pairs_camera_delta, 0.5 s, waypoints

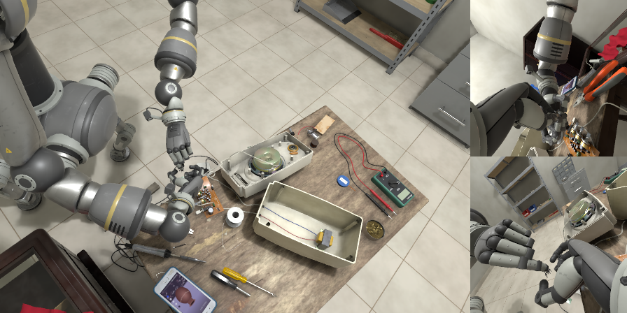R -150 32 852, -52 -56 64, 84 -23 49, 22, tips 13 15 91, 14 63 91, 6 37 62, -9 33 55, -18 34 49. L -147 24 828, 23 82 52, -6 -52 85, 0, tips 14 -35 104, 14 -47 105, 5 -38 52, -9 -36 47, -18 -35 43. Camera 853, 12 -52 -85

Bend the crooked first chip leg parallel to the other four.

R: position x=+6 y=+0 z=+1 rotation rx=+1.0 ry=-2.8 rz=-0.5 grip=+1 thumb thumb_x=+0 thumb_y=-1 thumb_z=+0 index index_x=+0 index_y=+0 index_z=+0 middle middle_x=+0 middle_y=+0 middle_z=+0 little little_x=+0 little_y=+0 little_z=-1 | L: position x=+0 y=+0 z=+0 rotation rx=-0.1 ry=+0.0 rz=-0.1 grip=+1 thumb thumb_x=+1 thumb_y=-11 thumb_z=-4 index index_x=+2 index_y=+11 index_z=-4 ring ring_x=+0 ring_y=+0 ring_z=+0 little little_x=+0 little_y=+0 little_z=+0
